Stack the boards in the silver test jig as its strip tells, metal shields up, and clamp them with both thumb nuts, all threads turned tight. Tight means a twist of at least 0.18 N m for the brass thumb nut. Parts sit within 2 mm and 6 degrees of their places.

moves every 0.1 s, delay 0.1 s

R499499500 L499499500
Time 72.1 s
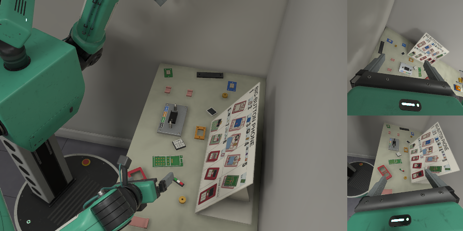C549 R488707376532560573592462491110e398731321 L495679553571561465490460409110e461613486

B498500496
B495499485
B489497471
B484496457
B479496445
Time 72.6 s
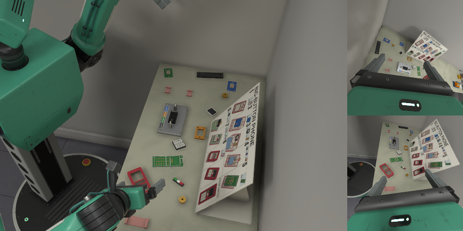C549 R480707371536561571592463485110e390731320 L497680546568562461485460410110e460613483

B476495436
B474495430
L499500501 B473495427
B473495428
B475495431
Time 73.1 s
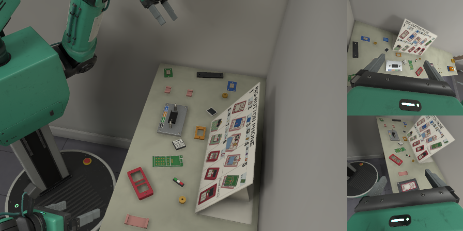C549 R440707352553560560585462462110e342731326 L500679518557562445463460416110e449613467

B478495438
B481496448
R501500501 B485497460
B490498474
B496499488
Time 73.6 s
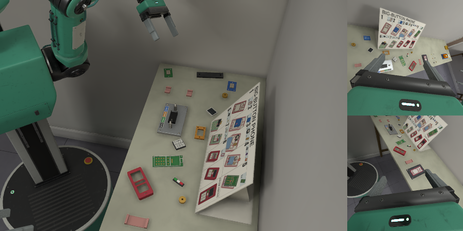C549 R406707345564560548576462446110e302731340 L498679496545562435447460425110e437613454

hold
hold
hold
hold
hold
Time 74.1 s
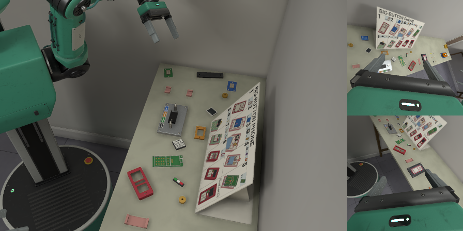C549 R405707345564560547575463446110e299731342 L498680494544562435446460426110e436613453

hold
hold
L506507505504502499460
L513515511509504498460
L521523515512506497460
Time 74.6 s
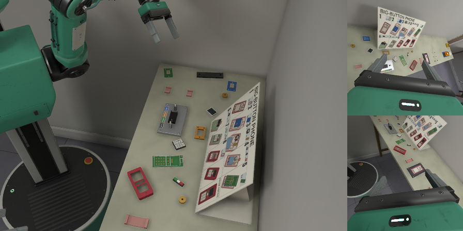C549 R404707345564560547575462446110e299731342 L500682496543564436444464425089e437613454

L525528518515507497460
L526530519516507497469
L526529519516508497500
L526529519516508497500
L526529520516509498500
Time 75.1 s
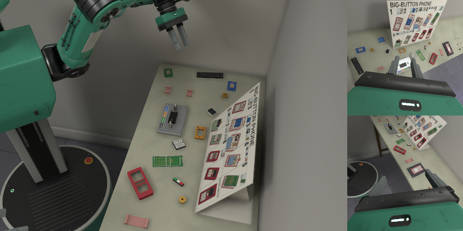C549 R405707345564560547575462446110e299731342 L514697505539578451432488427033e454619456

L525528519516509498500
L525528519516509499500
L525528519516509499500
L526528520515510500500
L525528520515510500500
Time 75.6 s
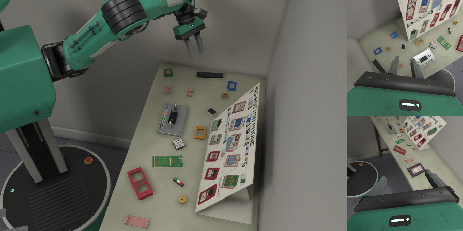C549 R405707345564560547575462446110e299731342 L529713515533589469420509440033e470629456

L525528520515510500500
L525527519515510501500
L525527519515511502500
L525527519514511502500
L525527520514511502500
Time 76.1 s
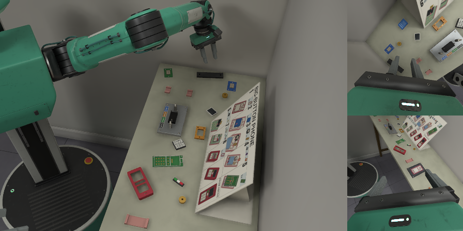C549 R405707345564560547575462446110e299731342 L544729525526596489410520462033e484643457

L525527520514511503500
L525526519514511504500
L525527519514511504500
L524527519514511504500
L523528518513511505500
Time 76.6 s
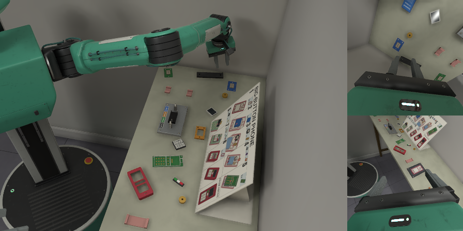C549 R405707345564560547575462446110e299731342 L558745536518598510403519487033e495660459

L522529518513511505500
L520531517513511506500
L517532515513511507500
L513533512512511507500
L509531510511510506500
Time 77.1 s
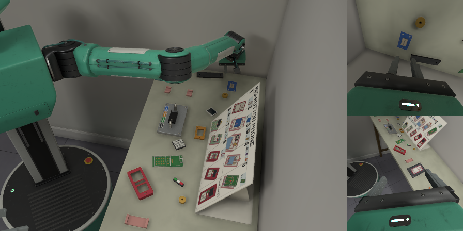C549 R405707345564560547575462446110e299731342 L570762544510595531401507511033e504680462

L504524506507506504500
L500516503504503502500
L499507500
L499501500
hold
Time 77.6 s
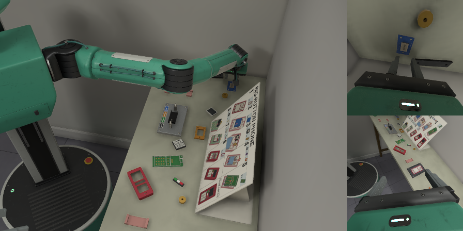C549 R405707345564560547575462446110e299731342 L572773546508592539402500520033e506692463

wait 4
L498497500
hold
L498498500
hold
hold
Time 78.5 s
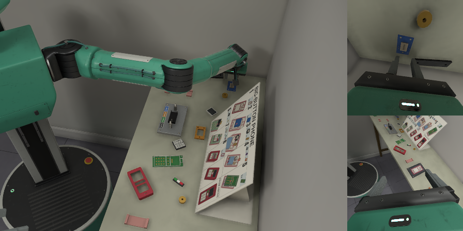C549 R405707345564560547575463446110e299731342 L571772546508592539402500520033e506692462

hold
L499500499
L500501497500501500500
L500502496
L500502496
L500502496
L499502496
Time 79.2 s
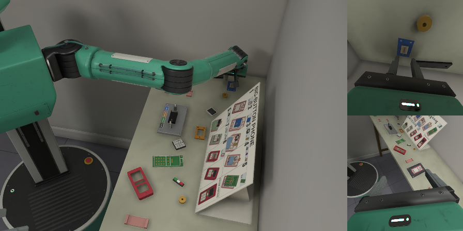C549 R405707345564560547575463446110e299731342 L572774544508592539402500521033e505692462

L499503497
L500503497500501500500
L500503497
L499503496
L499503496
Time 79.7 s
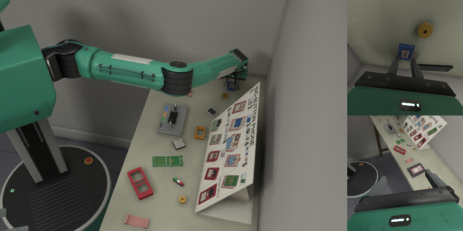C549 R405707345564560547575463446110e299731342 L572776542508592539402500522033e505694461

L500503498
L500503500
L499504500
L499503500
L499498500
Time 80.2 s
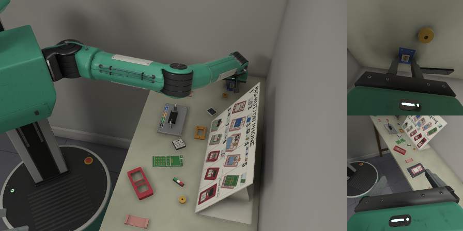C549 R405707345564560547575462446110e299731342 L573778541508592539402500522033e505695460

hold
hold
hold
hold
hold
L499499500500500500478
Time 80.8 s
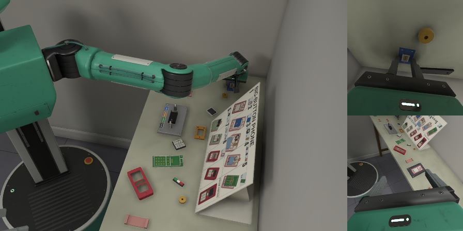C549 R405707345564560547575463446110e299731342 L573778541508592539402500522033e505695460

hold
hold
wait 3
L498498501500500499490
hold
L499498500500500500500
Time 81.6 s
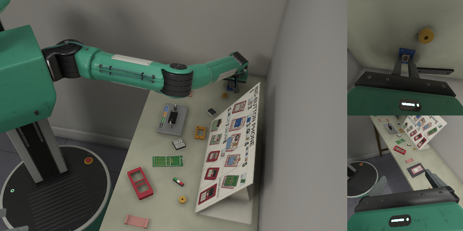C549 R405707345564560547575463446110e299731342 L573778541509592539402500522018e505695460

hold
hold
hold
hold
L498491501500497500500
L498483500500494500500
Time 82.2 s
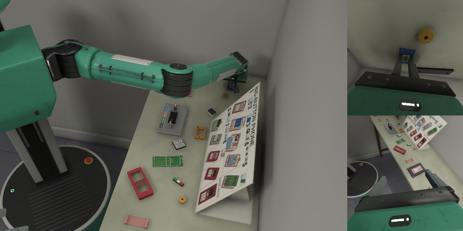C549 R405707345564560547575463446110e299731342 L573778541509592539402500522018e505695460

L496480499500489500500
L494480498500484500500
L492480497500482500500
L490481495500481500500
L488483494500481500500
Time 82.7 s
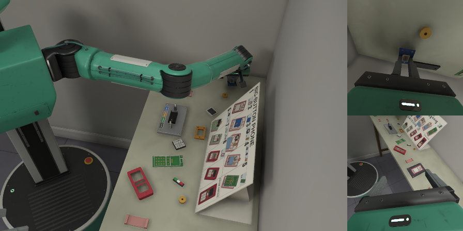C549 R405707345564560547575463446110e299731342 L571769540499592540400500499018e504694459

L486485493500482500500
L485486492500482500500
L484488490500481500500
L483490490500481500500
L482492489500482500500
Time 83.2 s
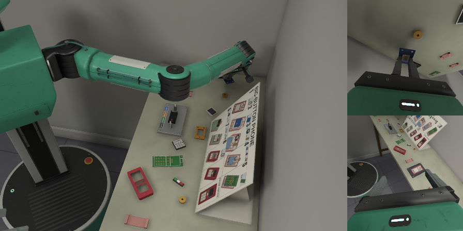C549 R405707345564560547575463446110e299731342 L564761536486592537407500464018e503693455

L482492489500482500500
L482493489500481500500
L482494489500481500500
L482495488500482500500
L482496487499482500500
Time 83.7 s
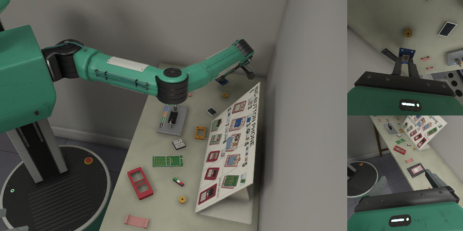C549 R405707345564560547575463446110e299731342 L555758530474592530425501434018e501693451

L482497487499482500500
L482497488500482501500
L482497488500481501500
L482498488500481500500
L482498487500482500500
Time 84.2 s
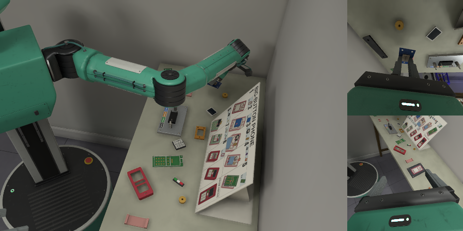C549 R405707345564560547575463446110e299731342 L545757523465592519452500412018e499692448

L482497487500482500500
L482497487500482500500
L483498488500482500500
L483498488500481500500e496501493
L483498488500481500500e496501493
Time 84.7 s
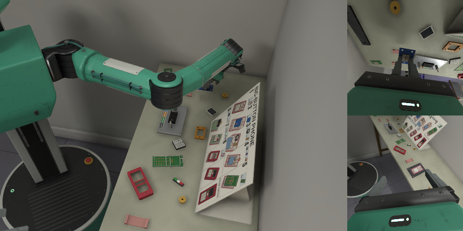C549 R405707345564560547575463446110e299731342 L536757515461592506484500401018e497690444

L483498487500482500500e495499492
L483498487499482500500e494498491
L483498487499482500500e495497493
L483498487500481500500
L483498487500482500500
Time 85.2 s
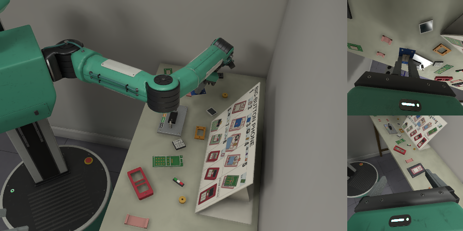C549 R405707345564560547575463446110e299731342 L528756508462592492519500402018e494689440

L484498488500482501500
L484498488500482501500
L484499488500481500500
L484499488500481500500
L484498487500482500500e491490491
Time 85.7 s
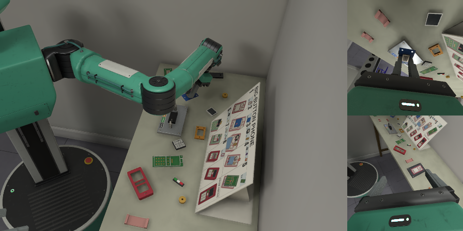C549 R405707345564560547575463446110e299731342 L519756501466592480552500415018e491687435

L484499488500482500500e491478495
L484499488500482500500e491478496
L484499488500482500500e490489492
L484500488500482500500e490497490
L485501488500482500500
